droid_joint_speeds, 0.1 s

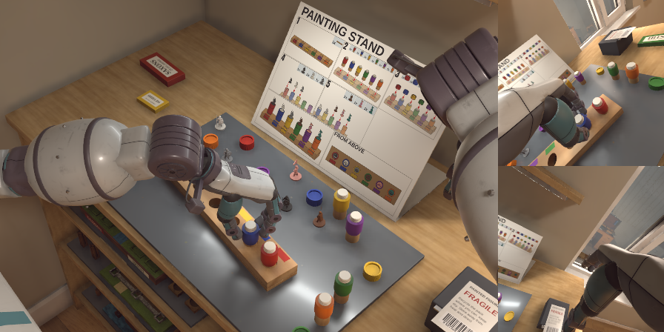R joints 105 55 -91 115 54 -74 72, 705 -207 400, 12 1 -99, 99 -10 12, 119, tips 21 -14 152, 30 130 154, 6 130 155. L joints 25 37 -35 121 25 -74 27, 561 121 76, 2 -1 -100, -94 34 -2, 28, tips 21 -33 153, 34 -81 155, 8 -81 155. Torso joints 561. Camera 55 -473 997, 46 55 -70, 76 -64 0

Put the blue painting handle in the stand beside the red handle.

[0.01, 0.00, 0.00, 0.00, 0.00, 0.00, 0.00, 0.00, 0.000, 0.000, 0.000, 0.000, 0.000, 0.000, 0.000, 0.000, 0.000, 0.13, 0.03, 0.03, 0.14, 0.12, -0.20, 0.05, 0.64, 0.005, 0.035, 0.000, 0.000, -0.041, 0.000, 0.000, -0.041, 0.000, -0.001]
